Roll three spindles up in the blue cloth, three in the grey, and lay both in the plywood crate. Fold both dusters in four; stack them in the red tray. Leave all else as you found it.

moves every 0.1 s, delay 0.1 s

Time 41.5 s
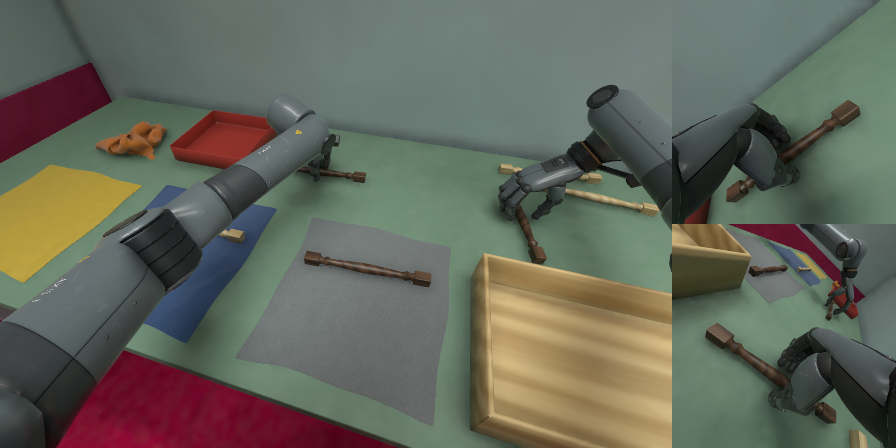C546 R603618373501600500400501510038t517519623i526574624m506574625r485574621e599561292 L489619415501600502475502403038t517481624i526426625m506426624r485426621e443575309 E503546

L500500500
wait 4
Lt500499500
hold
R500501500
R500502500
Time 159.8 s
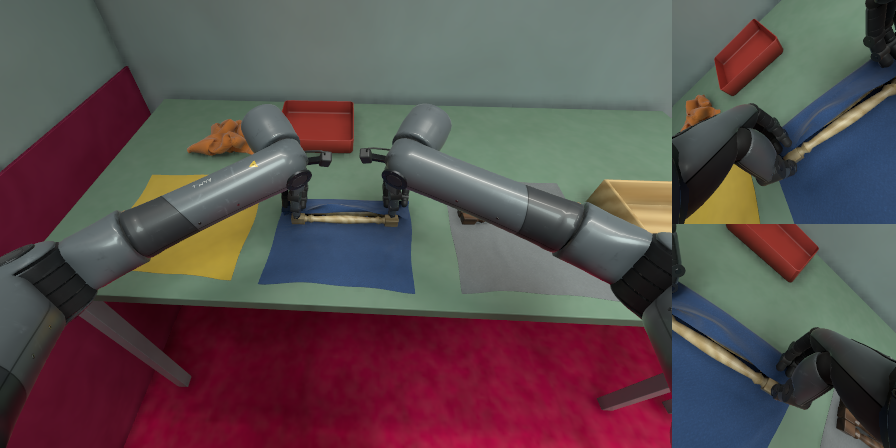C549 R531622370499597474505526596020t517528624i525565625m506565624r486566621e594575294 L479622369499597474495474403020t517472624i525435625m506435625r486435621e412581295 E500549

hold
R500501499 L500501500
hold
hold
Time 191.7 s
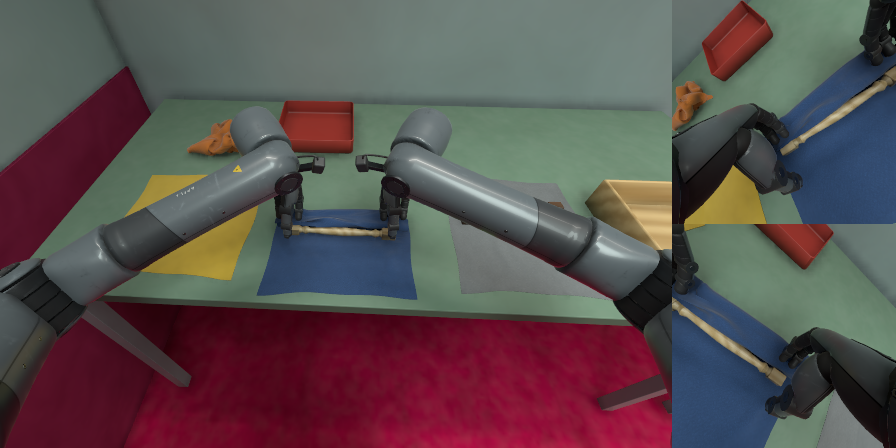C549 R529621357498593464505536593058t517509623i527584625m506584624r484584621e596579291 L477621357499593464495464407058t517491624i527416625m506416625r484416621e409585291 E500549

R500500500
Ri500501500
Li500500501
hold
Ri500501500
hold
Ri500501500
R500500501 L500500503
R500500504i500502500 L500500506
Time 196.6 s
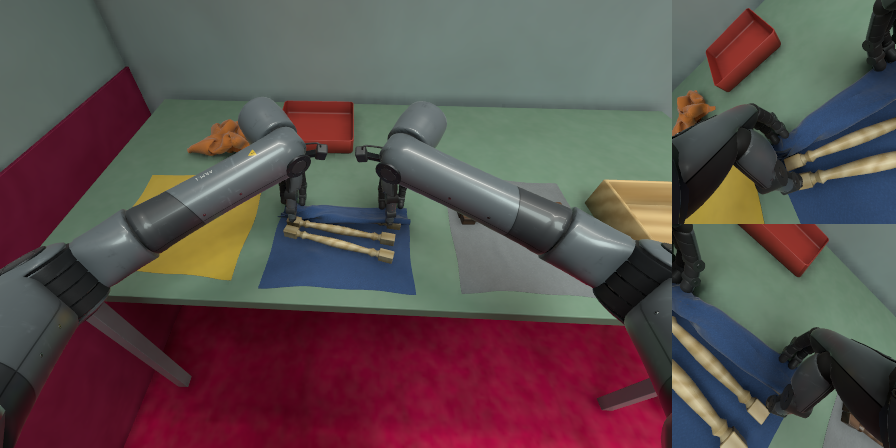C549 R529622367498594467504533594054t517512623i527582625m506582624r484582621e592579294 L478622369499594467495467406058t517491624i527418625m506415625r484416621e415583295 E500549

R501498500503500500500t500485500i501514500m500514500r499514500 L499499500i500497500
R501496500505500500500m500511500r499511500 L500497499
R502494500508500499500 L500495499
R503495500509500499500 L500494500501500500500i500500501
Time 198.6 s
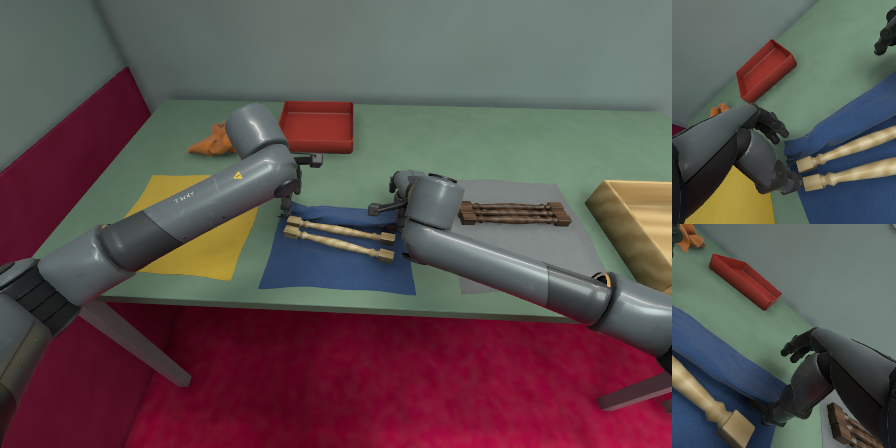C549 R535623371501597524505476597084t517496623i528596625m506597625r483597621e605586278 L475616369499599489495489401058t517491624i527416625m506415625r484416621e408584290 E500549

hold
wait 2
R500501500
R500502500
R500503500
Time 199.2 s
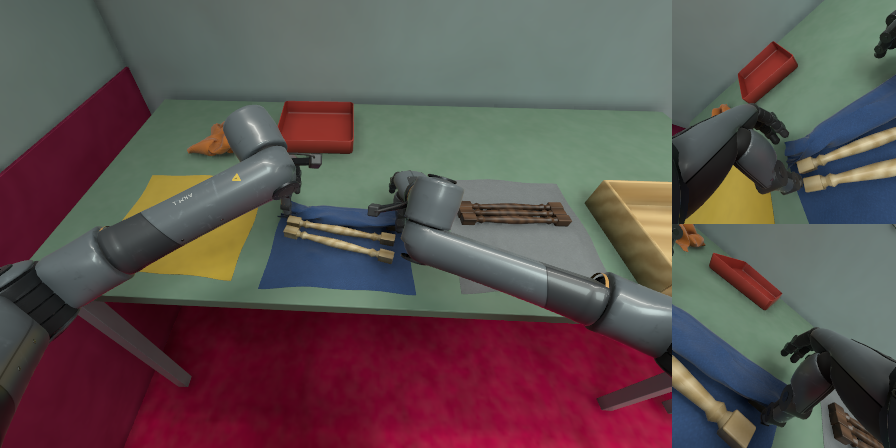C549 R535624371501597524505476597084t517496623i528596625m506597625r483597621e604586278 L475616369499599490495490401058t517491624i527416625m506415625r484416621e407584290 E500549

R500502500
R500502500
R500503500
R500503500
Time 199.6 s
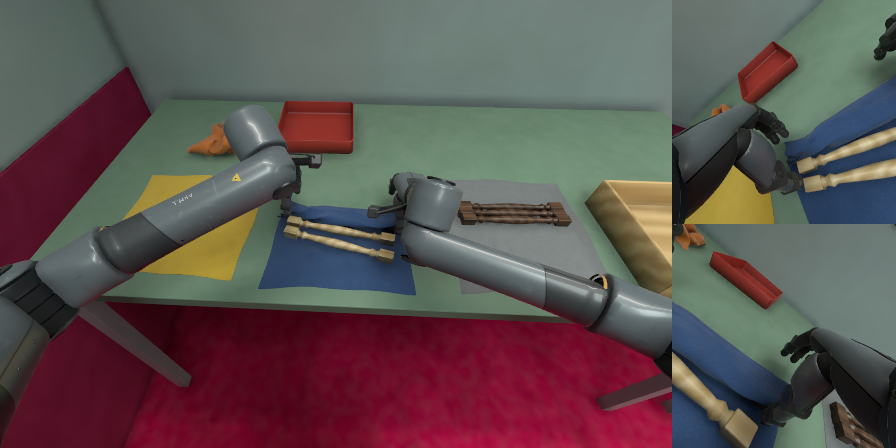C549 R535625371501597524505476597084t517496623i528596625m506597625r483597621e604586278 L475616369499599490495490401058t517491624i527416625m506415625r484416621e407584290 E500549

R500502499
R500502499
hold
hold
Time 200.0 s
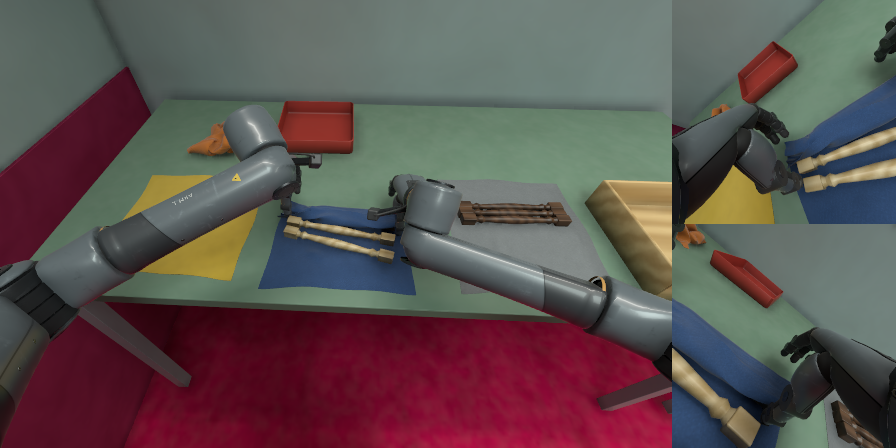C549 R535626371501597524505476597084t517496623i528596625m506597625r483597621e604587278 L475616369499599490495490401058t517491624i527416625m506415625r484416621e407584290 E500549

hold
R500500502
R500500504
R499499505
R499499506
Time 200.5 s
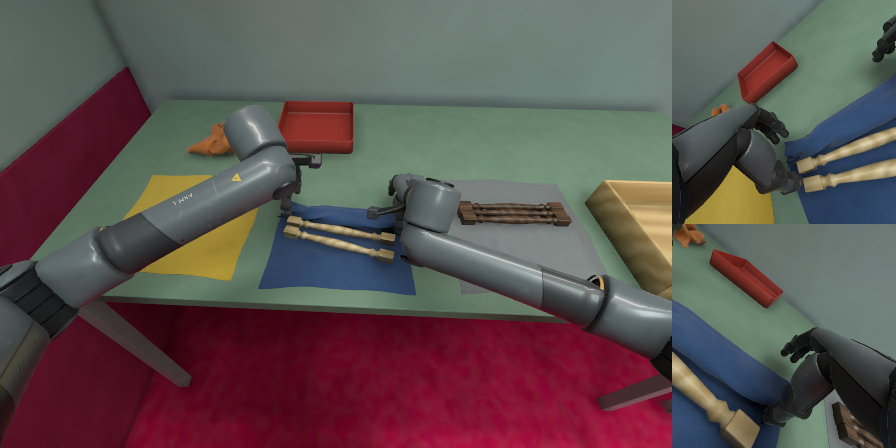C549 R535626372501597523505477597084t517496623i528596625m506597625r483597621e604587278 L475616369499599490495490401058t517491624i527416625m506415625r484416621e407584290 E500549

R500499506
R499500506
R499500505
R499500505
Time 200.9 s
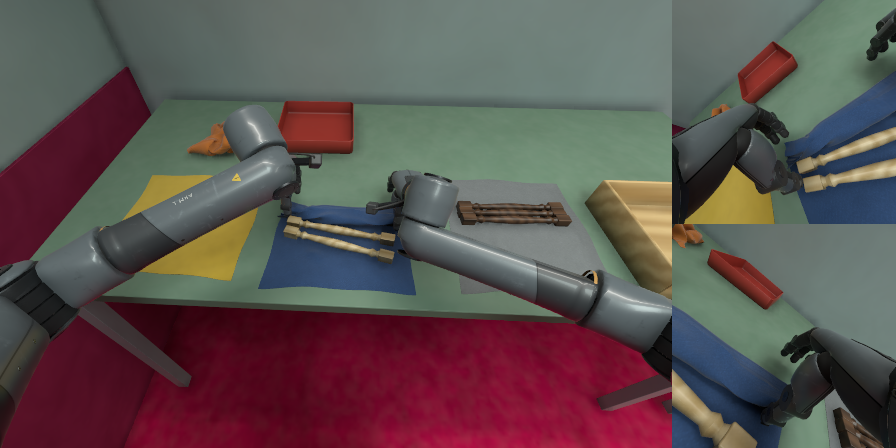C549 R535626374501597524505476597084t517496623i528596625m506597625r483597621e602587279 L475616369499599490495490401058t517491624i527416625m506415625r484416621e407584290 E500549

R499500506
R499500506
R500500505
R500500505
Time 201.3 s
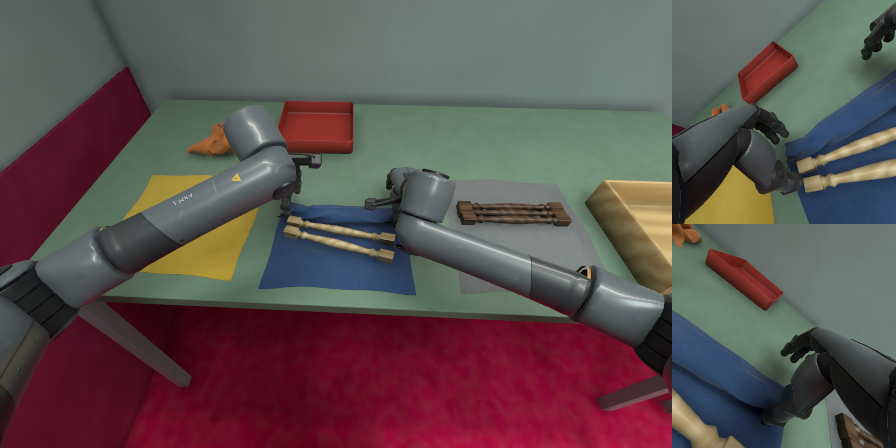C549 R534626377501597523505477597084t517496623i528596625m506597625r483597621e601587281 L475616369499599490495490401058t517491624i527416625m506415625r484416621e407584290 E500549

R499499506
R499499506
R499500505
R499500505
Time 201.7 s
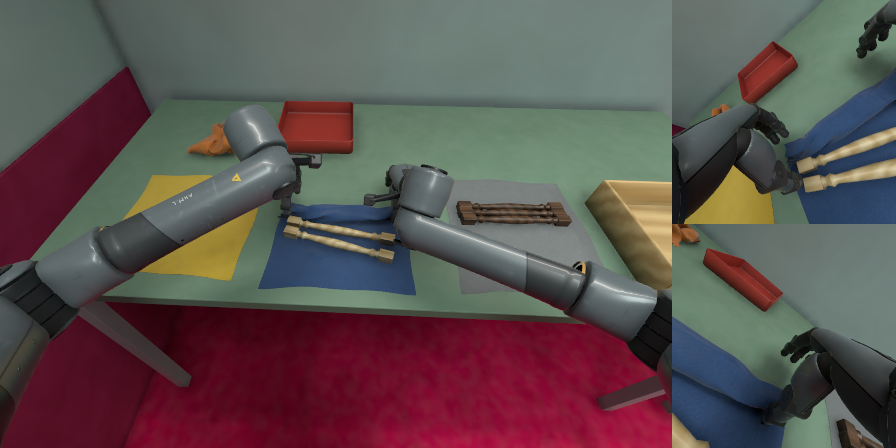C549 R534626379501597523505477597084t517496623i528596625m506597625r483597621e600587282 L475616369499599490495490401058t517491624i527416625m506415625r484416621e407584290 E500549

R500500506
R500500506
R499500505
R499500505
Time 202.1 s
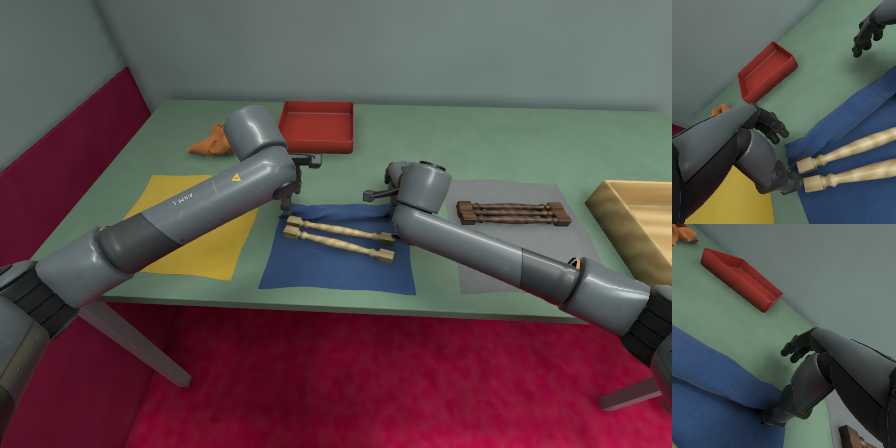C549 R534626382501597524505476597084t517496623i528596625m506597625r483597621e598587284 L475616369499599490495490401058t517491624i527416625m506415625r484416621e407584290 E500549

R500500506
R500500506
R500500505
R501499505
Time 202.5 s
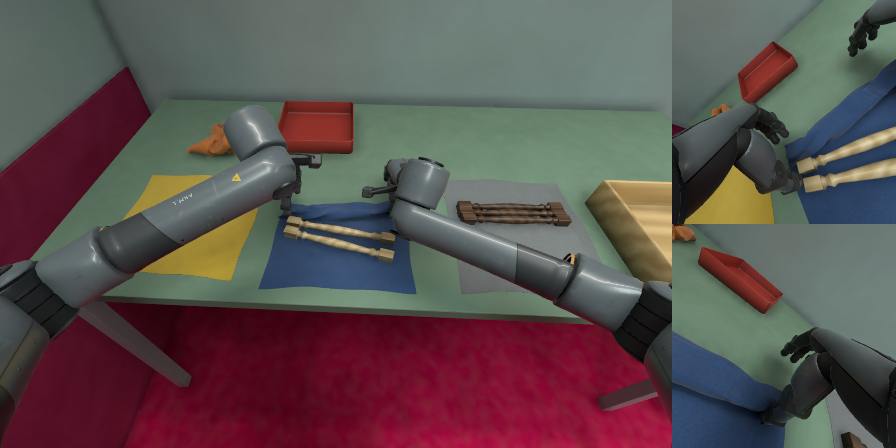C549 R534626384501597523505477597084t517496623i528596625m506597625r483597621e597587285 L475616369499599490495490401058t517491624i527416625m506415625r484416621e407584290 E500549

R500499506
R500500506
R500500506
R500500505e499496504
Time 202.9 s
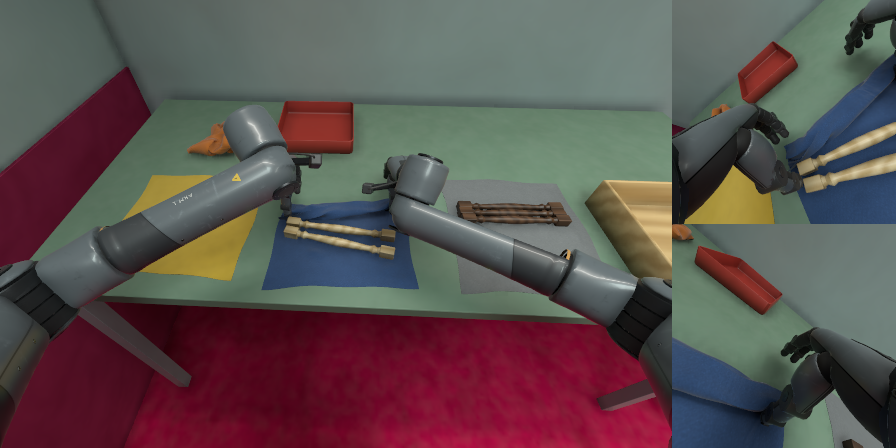C549 R534626387501597523505477597084t517496623i528596625m506597625r483597621e596587286 L475616369499599490495490401058t517491624i527416625m506415625r484416621e407584290 E500549

R501500505
R501500506
R500499506
R500500505
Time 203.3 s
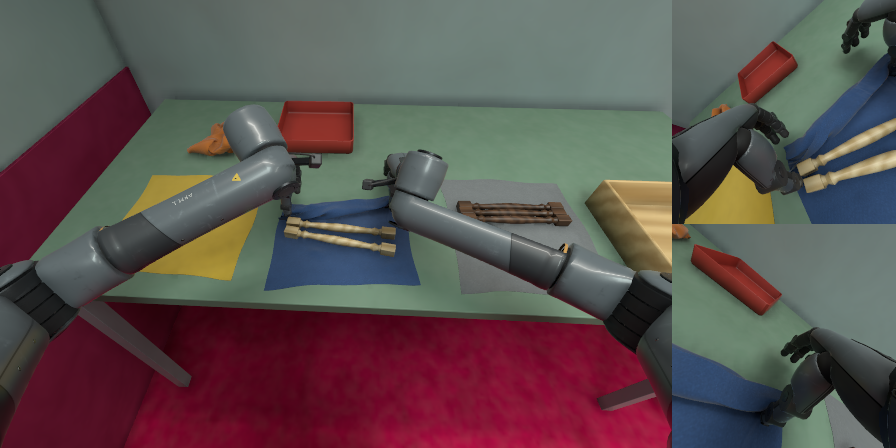C549 R534626389501597524505476597084t517496623i528596625m506597625r483597621e595585288 L475615369499599490495490401058t517491624i527416625m506415625r484416621e407584290 E500549

R501500505
R500500505
R500500506
R500500506
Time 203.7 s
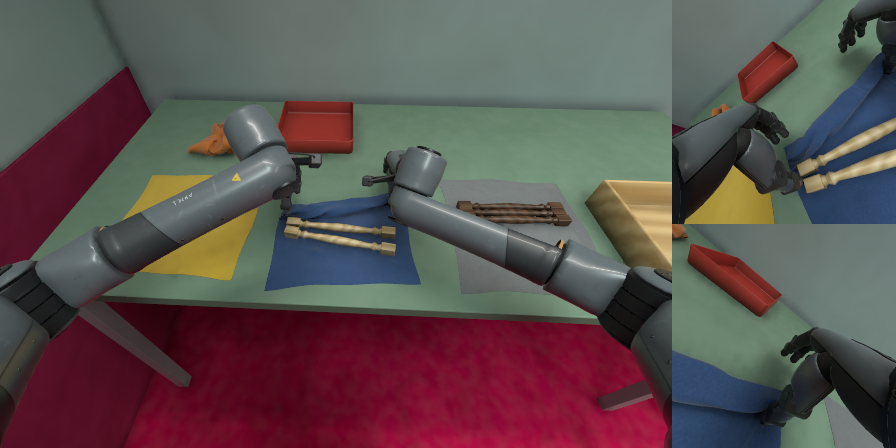C549 R534626392501597523505477597084t517496623i528596625m506597625r483597621e594585289 L475615369499599490495490401058t517491624i527416625m506415625r484416621e407584290 E500549

R500499506
R500499505
R501500505
hold
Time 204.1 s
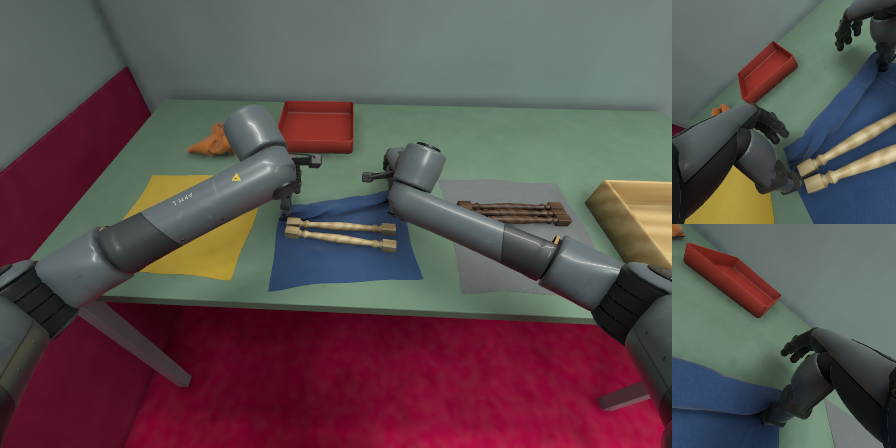C549 R534626394501597523505476597084t517496623i528596625m506597625r483597621e592585290 L475615369499599490495490401058t517491624i527416625m506415625r484416621e407584290 E500549

hold
hold
L501499496t500496500i500504500m500504500r500504500
L503498491t500491500i499510500m500510500r501509500
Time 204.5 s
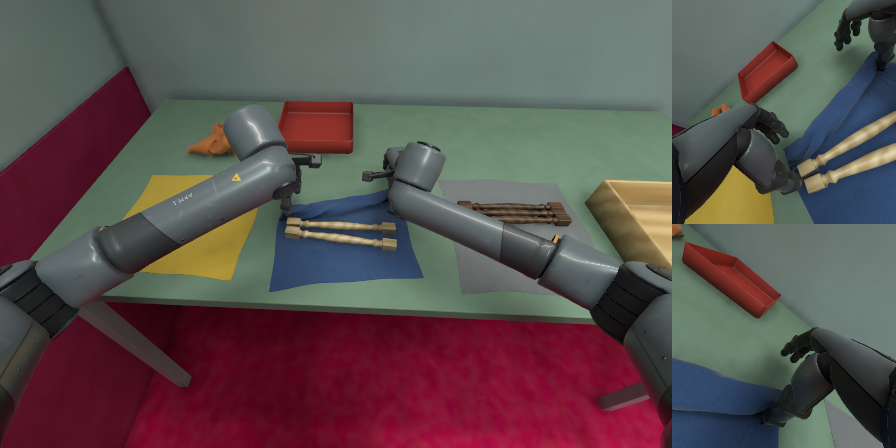C549 R534626395501597524505476597084t517496623i528596625m506597625r483597621e592585290 L476615369499599490495490401058t517491624i527416625m506416625r484416621e407584290 E500549

L507498484t500489500i499512500m500512500r501512500
L510498477t500489500i499512500m500513500r501512500
L513498471t500490500i499510500m500506500
L516498469t500492500i500505500m500506499r501506500
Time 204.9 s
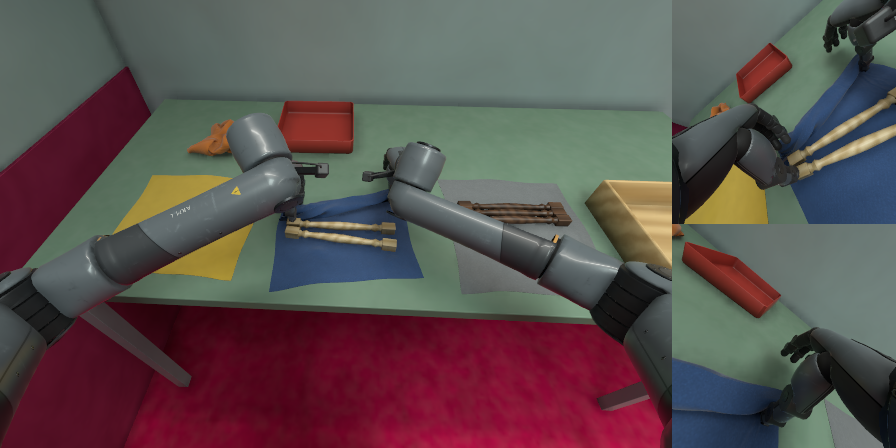C549 R534626395501597524505476597084t517496623i528596625m506597625r483597621e592585290 L479615361500600490495490401032t517478624i526430625m506430625r485430621e406586288 E500549

L521500471t500496500i500503500m500504500
L524502474m500502500e509504504
R500500500 L528504478t501492498i499507499m500503499
L531506481t500499500i500501500m500501500
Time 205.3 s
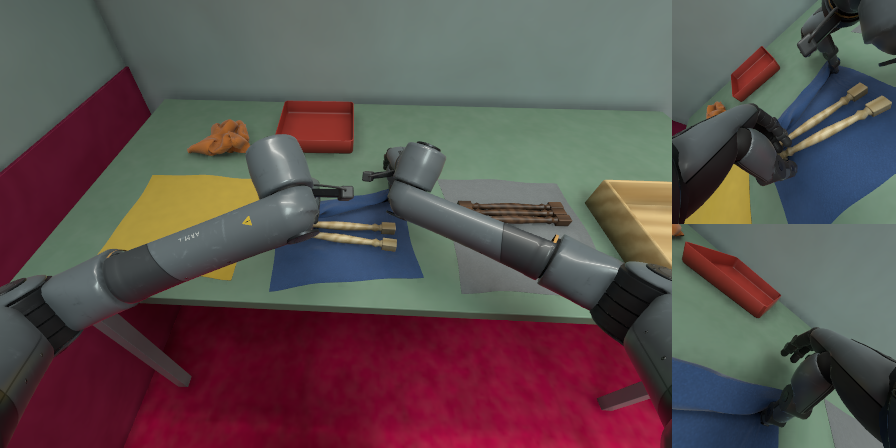C549 R534626395501597524505476597084t517496623i528596625m506597625r483597621e592585290 L488615348499600490495490401022t517473624i525435625m506434625r486434621e408588287 E500549

L533507483
L533509485
L532512486t500501500
L531514488
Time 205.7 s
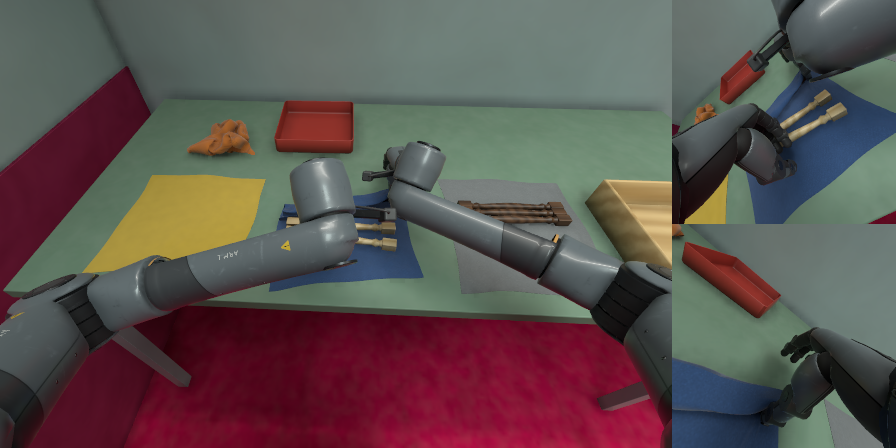C549 R534625395501597524505476597084t517496623i528596625m506597625r483597621e592585290 L503618341499599490495490401020t517472624i525436625m506435625r486434621e417592291 E500549

L527516491
L521516493499500500500
L514513496
L508509498
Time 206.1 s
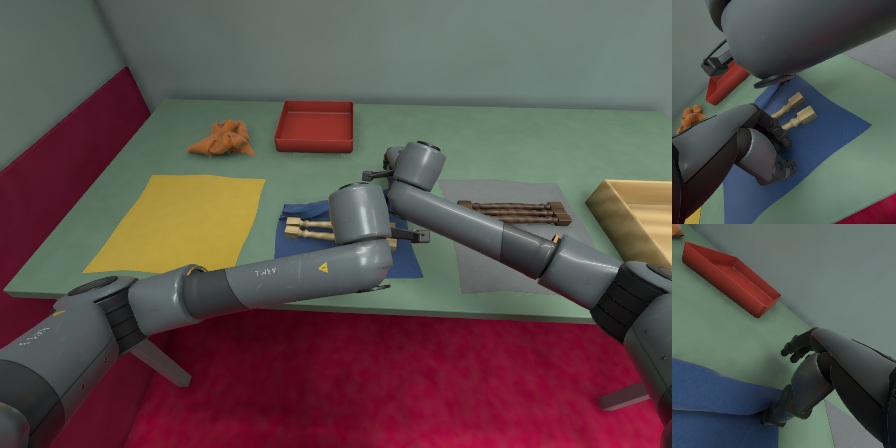C549 R534625395501597524505476597084t517496623i528596625m506597625r483597621e592585290 L513625337499599489495489401020t517471624i525435625m506435625r486434621e426595292 E500549

L504504499
hold
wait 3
L500502500
L500503500
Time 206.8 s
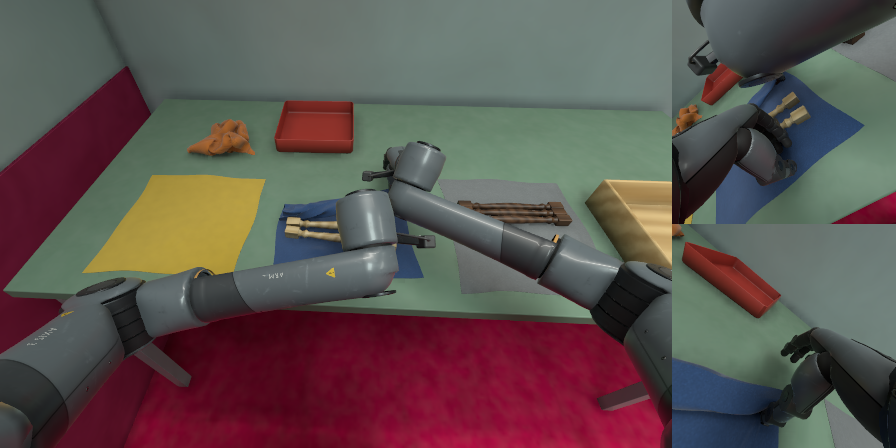C549 R534625395501597524505476597084t517496623i528596625m506597625r483597621e592585290 L515627337499599489495489401020t517471624i525435625m506435625r486434621e428596292 E500549

L500503500
L500502500
L500503499
L500503499
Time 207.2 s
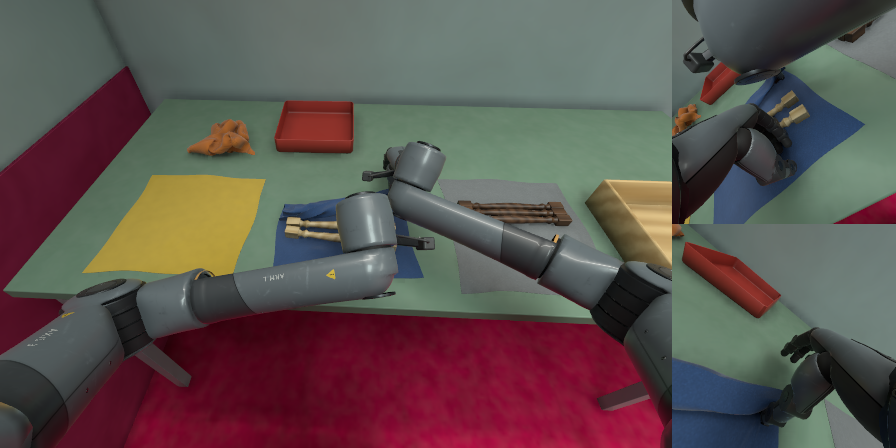C549 R534625395501597524505476597084t517496623i528596625m506597625r483597621e592585290 L515628337499599489495489401020t517471624i525435625m506435625r486434621e428596292 E500549

L500503500e498497501
L500503500
L499502500
L499503500i500499500
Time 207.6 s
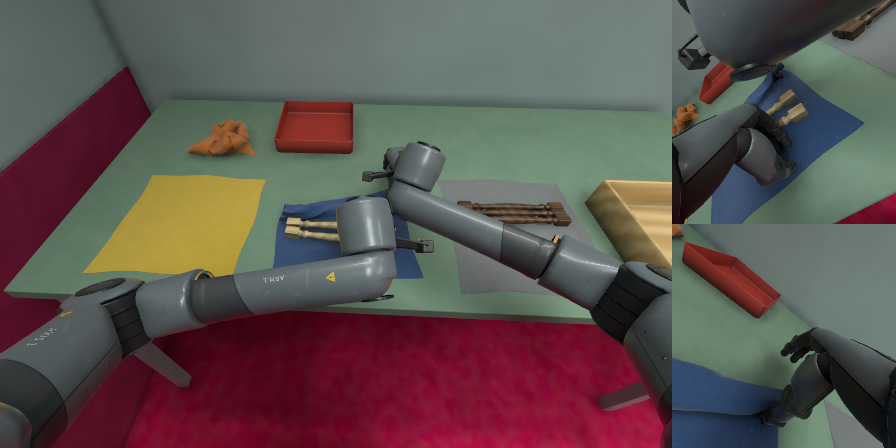C549 R534626395501597524505476597084t517496623i528596625m506597625r483597621e592585290 L515629337499599489495489401019t517471624i525436625m506435625r486434621e428596292 E500549

L500500500
Lm500499500
Li500498501
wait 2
Li500499500
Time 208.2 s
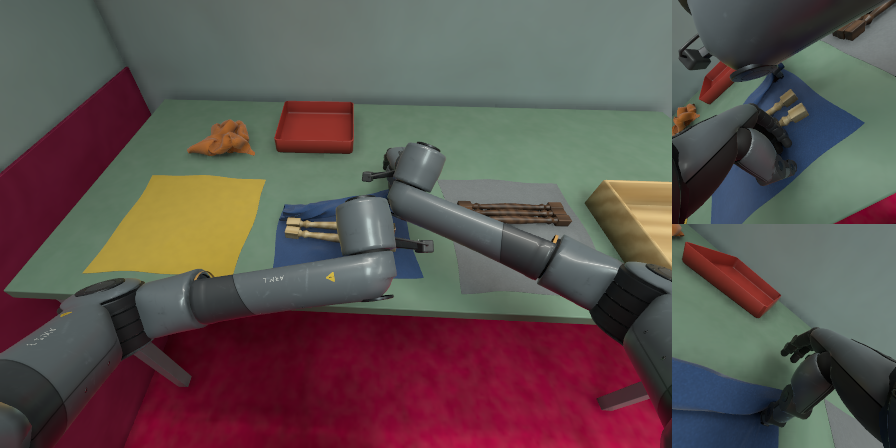C549 R534626395501597524505476597084t517496623i528596625m506597625r483597621e592585290 L515629337499599489495489401020t517471624i525435625m506435625r486434621e428596292 E500549

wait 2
L500501500
hold
L500502499i500498500
L499502499
L499502497
L498502495
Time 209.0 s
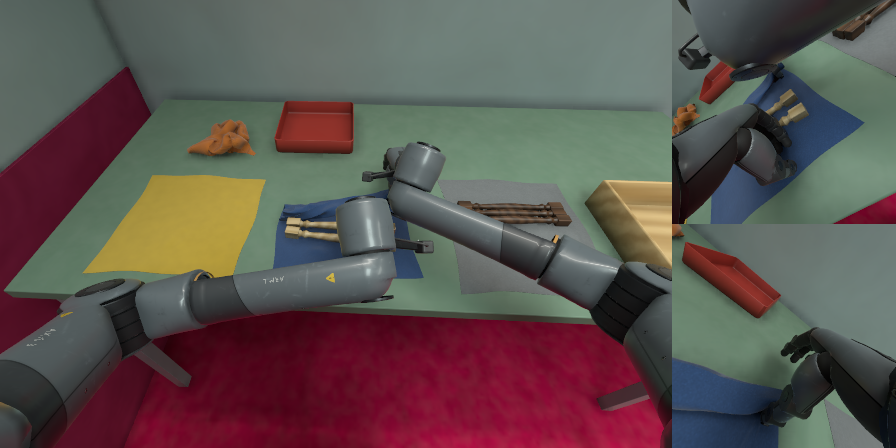C549 R534626395501597524505476597084t517496623i528596625m506597625r483597621e592585290 L515629337499599489495489401020t517471624i525435624m506435624r486434621e427596292 E500549

L498502495i500499501
L498502495
L498502494
L498503494i500501500
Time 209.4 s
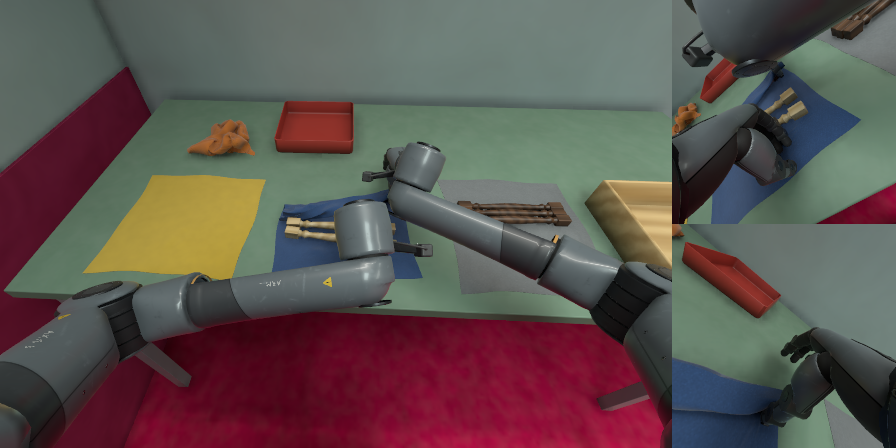C549 R534626395501597524505476597084t517496623i528596625m506597625r483597621e592585290 L514629335500599490495490401021t517471624i525433625m506435625r486434621e427596291 E500549

L498503495
L498502495i500502500
L498502495
L497502494
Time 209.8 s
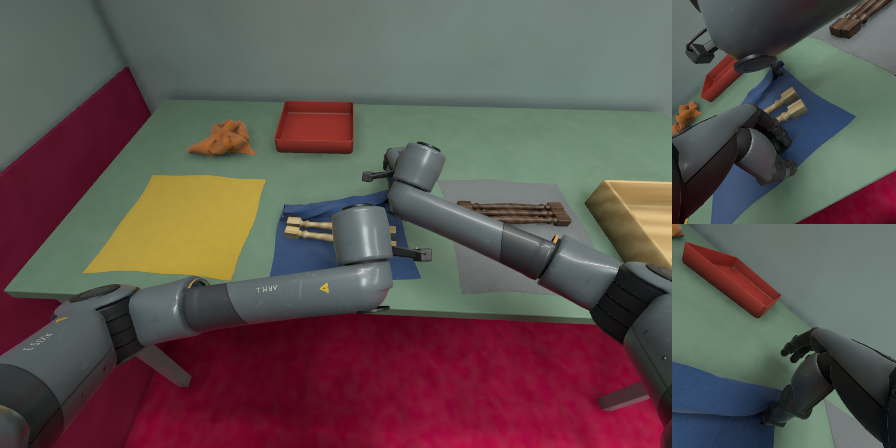C549 R534626395501597524505476597084t517496623i528596625m506597625r483597621e592585290 L514629333500599490495490401021t517471624i525434625m506435625r486434621e426597290 E500549

L497502494i500502499
Rt500501501 L498502495
Rt500502501 L498502495i500503499
L498502494
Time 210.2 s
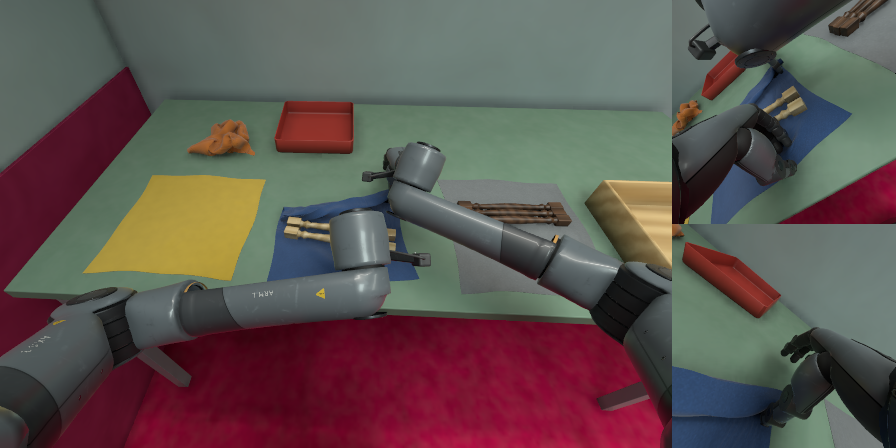C549 R534626395501597523505476597085t517495623i528596625m506597625r483597621e592585290 L513629331500599490495490401020t517471623i525434625m506435625r486434621e425598289 E500549

L498502494
L499502495
Rt500503500
hold
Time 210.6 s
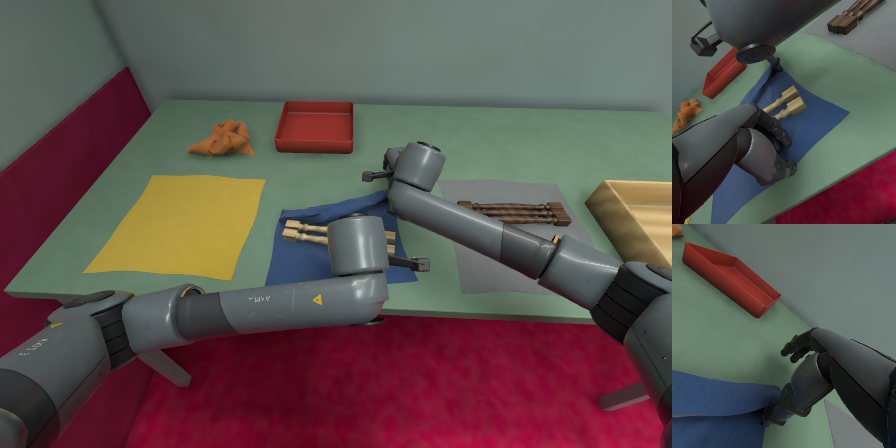C549 R534626395501597524505476597085t517496624i528596625m506597625r483597621e592585290 L512629330500599490495490401020t517471623i525435625m506435625r486434621e424598289 E500549

hold
hold
hold
Rt499500500
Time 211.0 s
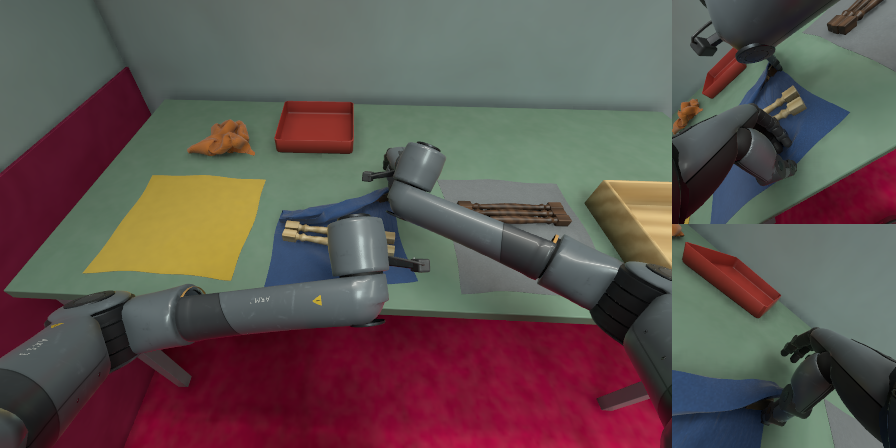C549 R534626395501597523505477597083t517497624i528596625m506597625r483597621e592585290 L512629329499599490495489401020t517471623i525436624m506435625r486434621e424598288 E500549

Rt500499500
hold
hold
Li500500501
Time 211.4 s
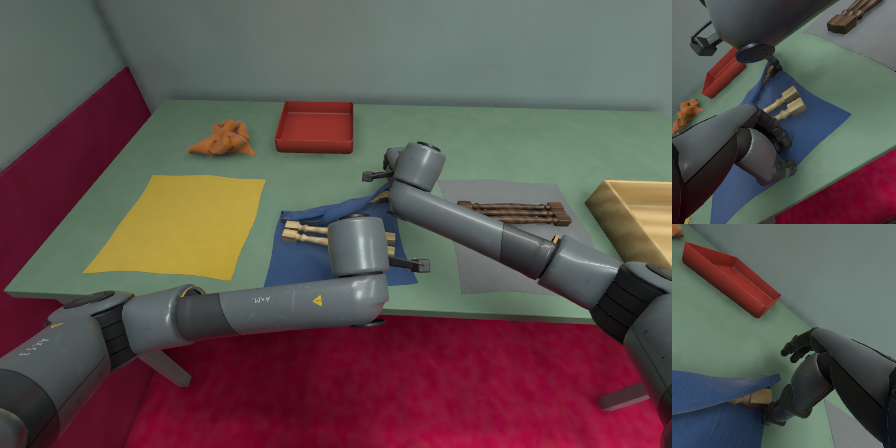C549 R534626395501597524505476597083t517497624i528596625m506597625r483597621e592585290 L512629329499599489495489401019t517471623i525436624m506435624r486434621e424598288 E500549

hold
Li500499500
hold
Li500498500
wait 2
Li500498501
hold
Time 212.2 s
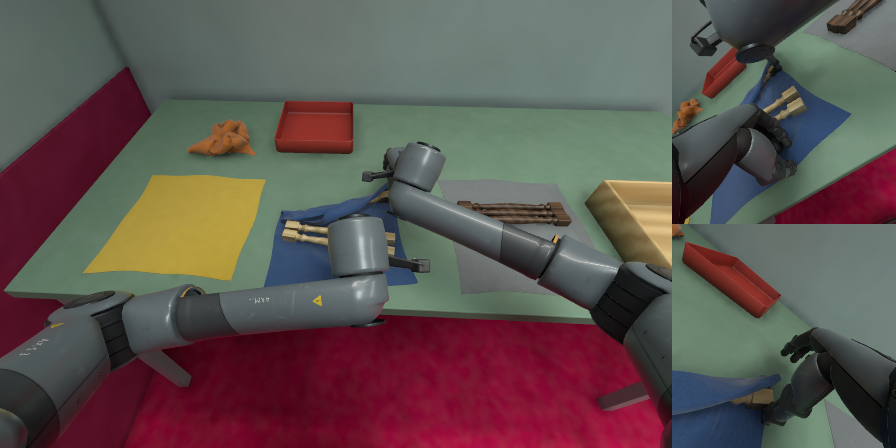C549 R534626395501597524505476597083t517497624i528596625m506597625r483597621e592585290 L512629329499599489495489401020t517471624i525436624m506435624r486434621e424598288 E500549

R499500502
R498500504
R497500505 Li500497500
R497500505
R497500505
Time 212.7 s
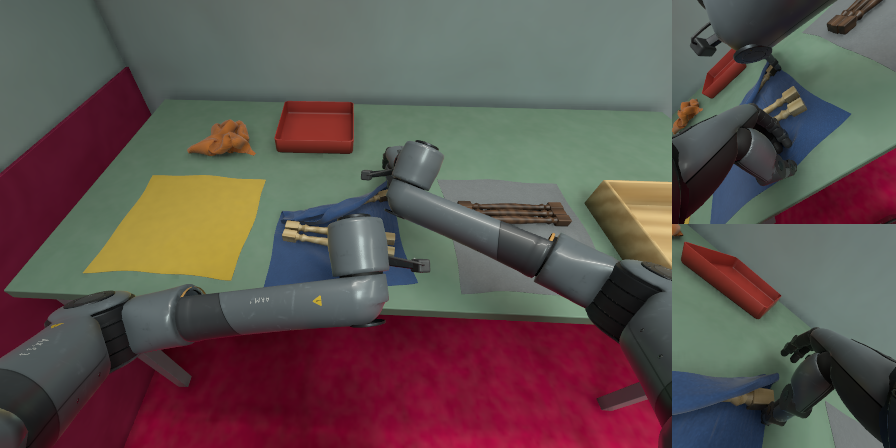C549 R534626396501597523505477597083t517497624i528596625m506597625r483597621e591585291 L512629329499599489495489401020t517471624i525436625m506435625r486434621e424598288 E500549

R497500506
R497500506
R497500505 Li500498501
R497500505
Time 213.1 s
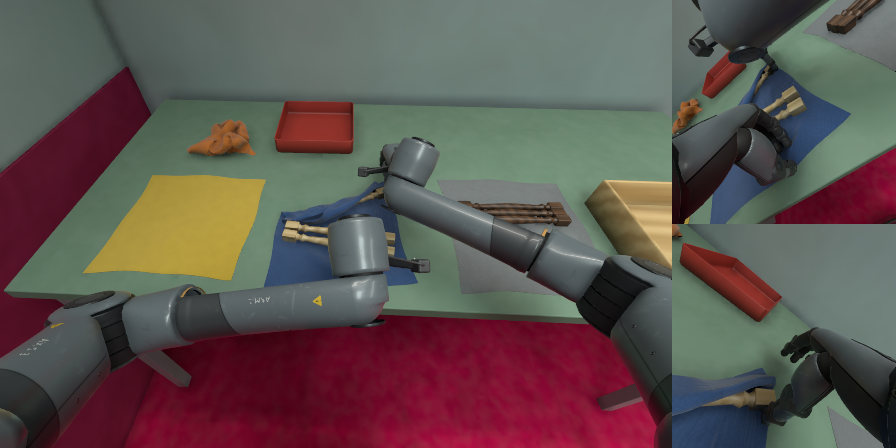C549 R532626398501597523505477597083t517497624i528596625m506597625r483597621e588584293 L512629329499599489495489401020t517471624i525435624m506435624r486434621e424598289 E500549

R497499505 Li500497501
R498500505
R498500505 Li500497501
R497500505
